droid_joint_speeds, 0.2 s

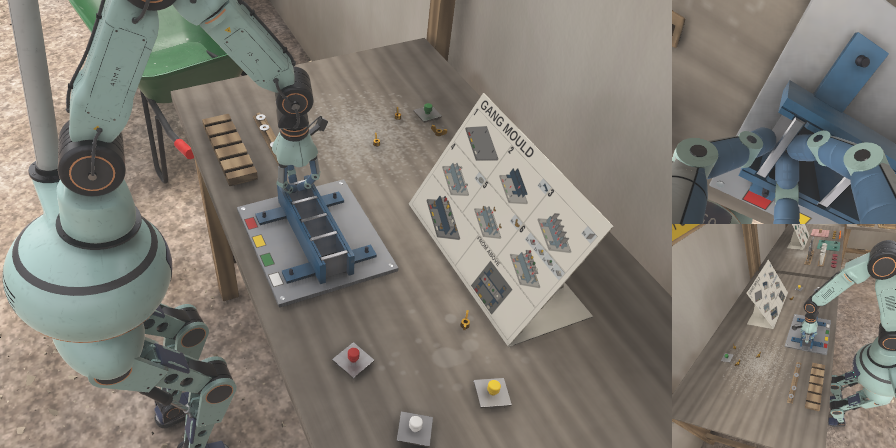R joints 14 13 125 10 35 75, 354 -75 68, 0 6 -100, -12 -99 -6, 8, tips 0 -16 146, 7 7 143, -7 7 143. Torso joints 256. Base. Camera -124 -1120 1076, 35 62 -70, 87 -49 0

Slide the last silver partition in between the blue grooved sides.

[-0.04, -0.19, -0.05, -0.08, 0.24, 0.00, 0.88, 0.000, -0.026, 0.001, 0.033, 0.016, 0.005, -0.031, 0.016, 0.005, 0.000, 0.000, 0.000, 0.00]
